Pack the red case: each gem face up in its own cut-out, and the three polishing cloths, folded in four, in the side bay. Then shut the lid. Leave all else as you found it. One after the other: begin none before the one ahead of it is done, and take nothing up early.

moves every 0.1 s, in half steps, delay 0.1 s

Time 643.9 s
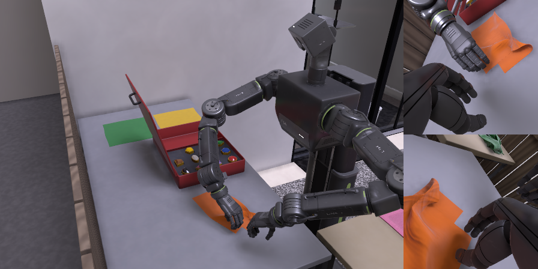C531 R525732480501600500576499435026t513520604i518559605m504559605r489559602l477561592e511661561 L546715448500600501578501438026t513480605i517441605m503441605r489441602l477439592e628641415

hold
hold
hold
R500500503
L500502503
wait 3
R501510504
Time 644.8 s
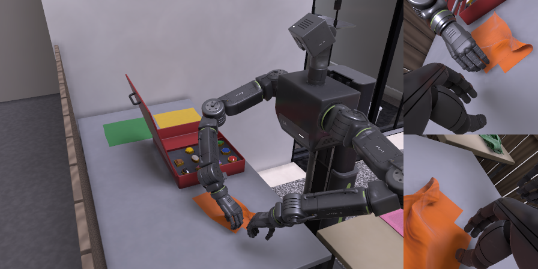C531 R525732480500600499576499435026t513520604i518559605m504559605r489559602l477561592e511661561 L546716449500600501578501438026t513480605i517441605m503441605r489441602l477439592e627641415

R499518506
R499526506
R501526504e504510495
hold
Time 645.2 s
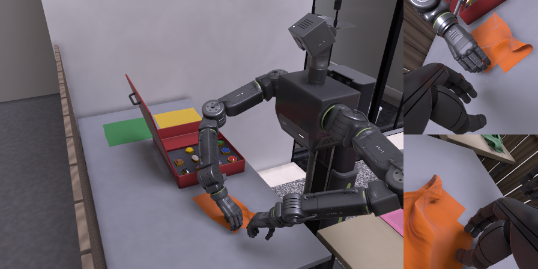C531 R525734480500600499576499435026t513520604i518559605m504559605r489559602l477561592e511662561 L546716449500600501578501438026t513480605i517441605m503441605r489441602l477439592e627641415

hold
R501504502
hold
hold
hold
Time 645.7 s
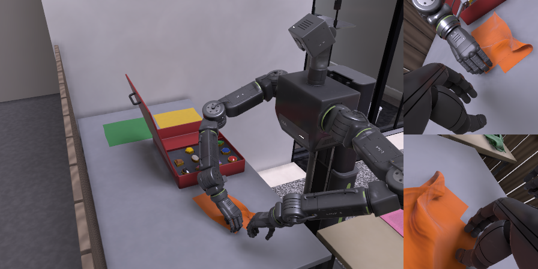C531 R525736480500600499576499435026t513520604i518558605m504559605r489559602l477561592e512663561 L546716449500600501578501438026t513480605i517441605m503441605r489441602l477439592e628641415

hold
R502504503
hold
hold
R500506503
Rt500499500
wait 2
Rt500501500i500498500m500498500r500496500l500497500
Rt500504500i500495500m500496500r500494500l500495500
Rm500496500r500494500l500495500
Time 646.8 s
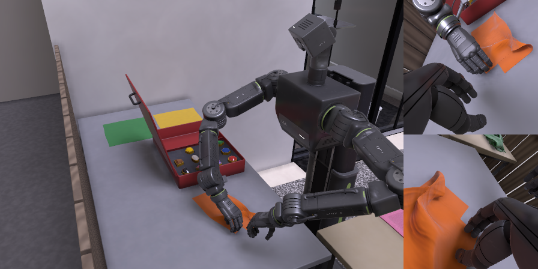C531 R525736480500600499576499435023t513521604i518557605m504557605r489556603l476559592e512663561 L546716449500600501578501438026t513480605i517441605m503441605r489441602l477439592e628641415

Ri500495500m500496500r500494500l500495500
Rt500503500i500495500m500496500r500494500l500495500
R501504502i500495500m500496500r500494500l500495500
Rt500503500i500495500m500496500r500494499l501495500
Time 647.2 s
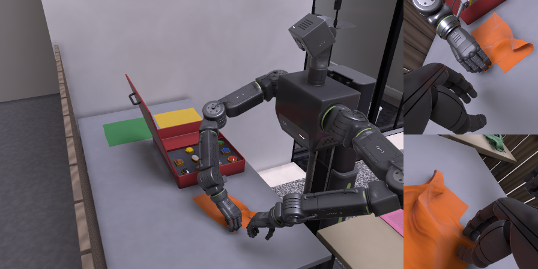C531 R525736480500600499576499435015t513524604i518551605m504553605r489549603l476553592e512663561 L546716449500600501578501438026t513480605i517441605m503441605r489441602l477439592e628641415

R501506502t500504500i500495500m500496500r500494499l501495500
Ri500495500m500495500r500494500l500495500
Rt500504500i500494500m500495500r500495500l500495500
Rt500504500i500494499m500495500r500495500l500495500
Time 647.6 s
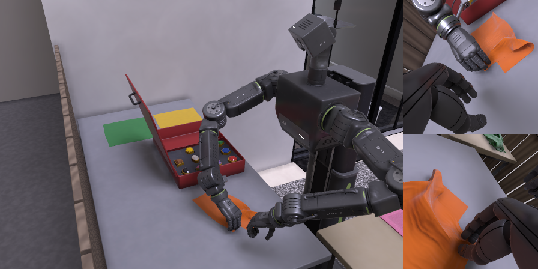C531 R525736480500600499576499435005t513528604i518545606m504546605r489541602l477546592e512663561 L546716449499600501578501438026t513480605i517441605m503441605r489441602l477439592e628641415

Rt500504500i500494498m500495500l500495500
R500504503t500505500i500495498m500495500l500495500
Ri500496499m500495500
Rt500499500m500496500
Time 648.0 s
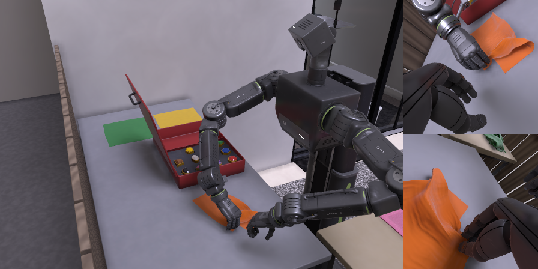C531 R525736480500600499576499435000t513531605i518543606m504541606r489538602l476540592e512663561 L546716449500600501578501438026t513480605i517441605m503441605r489441602l477439592e628641415

Rt500503499i499499499m500499499
Rt500510498i499496499m500498499
R501506504t501515496i499495498m500497498
Ri499494498
hold
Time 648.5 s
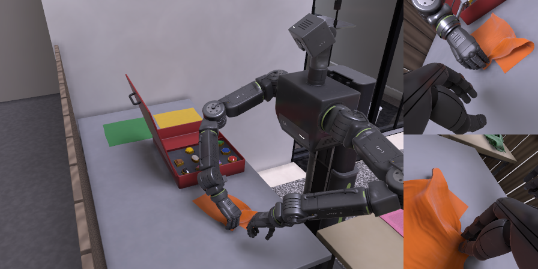C531 R525736480500600499576499435000t513532605i518543606m503541606r489538602l477539592e512663561 L546716449500600501578501438026t513480605i517441605m503441605r489441602l477439592e628641415

R501506502
R501500502i500492497
R501498502
R502494503
R502486503500500497500
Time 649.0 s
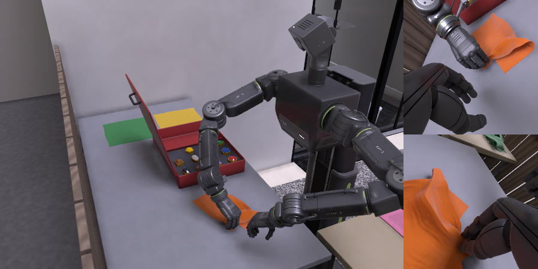C531 R525736480500600500576500435000t513532605i519543606m503540605r489538602l477539592e511663561 L546716449500600501578501438026t513480605i517441605m503441605r489441602l477439592e628641415

R502480506 L502500503
R500474507500502500500
R499472508500504500500
R498468511500508500500
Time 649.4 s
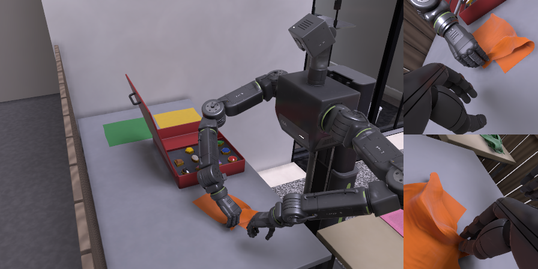C531 R525732481501600500576499435000t513532605i519543606m503540605r489538602l477539592e510661562 L546716449500600501578501438026t513480605i517441605m503441605r489441602l477439592e628641415

R497470512500510500500
R497478512
hold
hold
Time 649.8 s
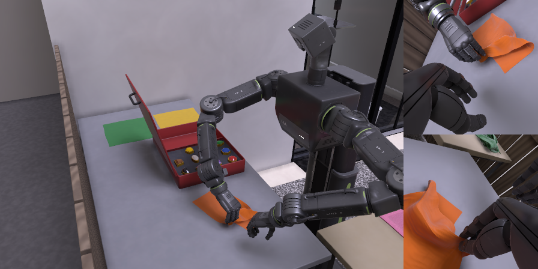C531 R524728482501600500573499432000t513532605i519543606m503540605r489538602l477539592e508658565 L546716449500600501578501438026t513480605i517441605m503441605r489441602l477439592e628641415

hold
R501500502
hold
R501500504500502500500
R500498517500512500500 L501504502
R499496533500522500500e483472535 L500506500
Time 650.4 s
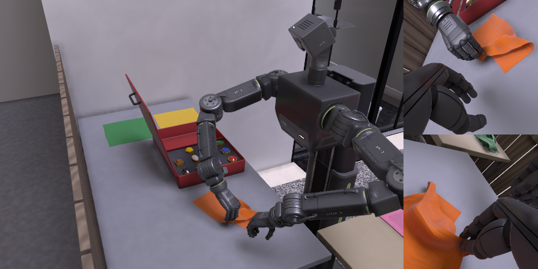C531 R524728482501600500573499431000t513532605i519543606m503540605r489538602l477539592e508657566 L546716449500600501578501438026t513480605i517441605m503441605r489441602l477439592e628641415

R499490546500532500500
R498486551500536500500 L499504506
R499484553500538500500 L497502517
R499482553499538498500e487458537 L495502531e492508499
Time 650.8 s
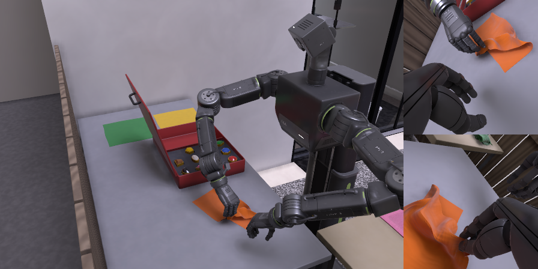C531 R524726489500600500561500421000t513532605i519543606m503540605r489538602l477539592e505650574 L546716449500600501578501438026t513480605i517441605m503441605r489441602l477439592e627641415

R500482554499538498500e489430543 L492506546e482512499
R499482556499538498500e493418535 L488510558
R499482556500538500500e497412527 L487516569
R499482556502538499500e502418523 L485520578e448514501
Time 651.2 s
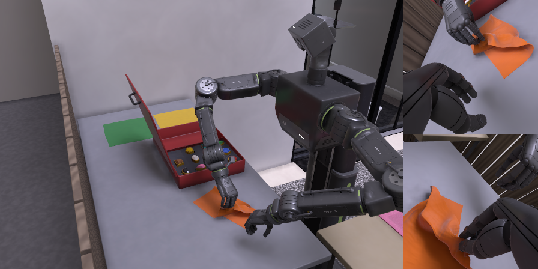C531 R523723496500600499543499410000t513532605i519543606m503540605r489538602l477539592e503639579 L544717455500600500578500438026t513480605i517441605m503441605r489441602l477439592e623643415

R500480554502538499500e503434530 L484524583
R502482553500536497500e500470550 L483528585
R504488539499526498500e497494550 L483532585
R502494523499516498500 L483536582
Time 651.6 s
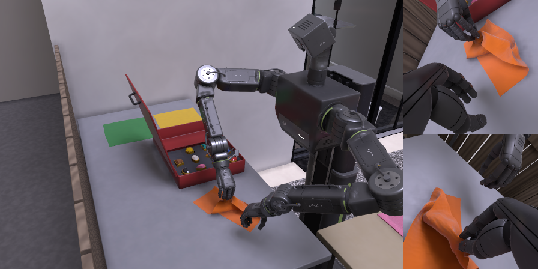C531 R523720504500600500525500403000t513532605i519543606m503540605r489538602l477539592e503632586 L542721467500600500578500438026t513480605i517441605m503441605r489441602l477439592e613646415

L486540575501500502500
L489544563
L492544546
L495542531
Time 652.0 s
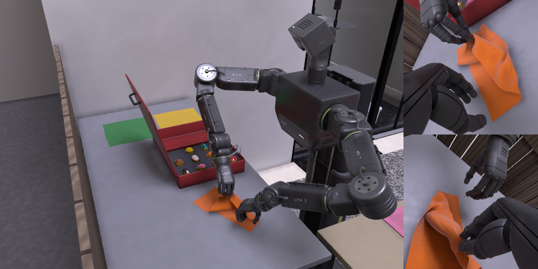C531 R523720506501600499520499402000t513532605i519543606m503540605r489538602l477539592e503633587 L539727478500600501578501438026t513480605i517441605m503441605r489441602l477439592e604651417

L499530518
L500518510
hold
hold
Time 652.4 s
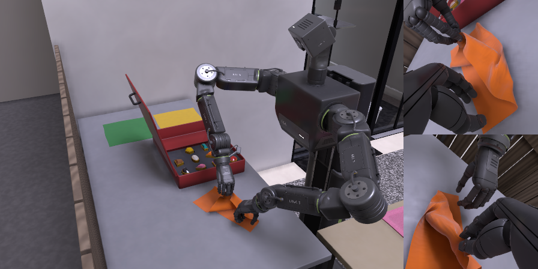C531 R523720506501600499520499402000t513532605i519543606m503540605r489538602l477539592e503633587 L539731481499600501578501438026t513480605i517441605m503441605r489441602l477439592e602654417

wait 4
R503500500
hold
hold
hold
L502510503500504500500
L506520505500508500500
L506528505
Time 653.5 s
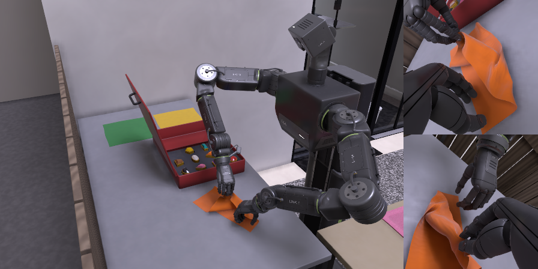C531 R523720506501600499520499402000t513532605i519543606m503540605r489538602l477539592e503633587 L539732481499600501578501437026t513480605i517441605m503441605r489441602l477439592e602654417

L505528504
L502520503
hold
L501506502
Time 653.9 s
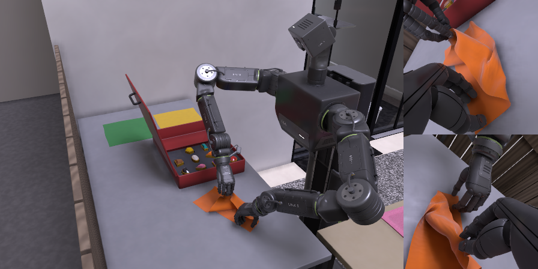C531 R523720506501600499520499402000t513532605i519543606m503540605r489538602l477539592e503633587 L539735481499600501576501435026t513480605i517441605m503441605r489441602l477439592e601656418

hold
hold
hold
L501504502
L501506502
L501508502
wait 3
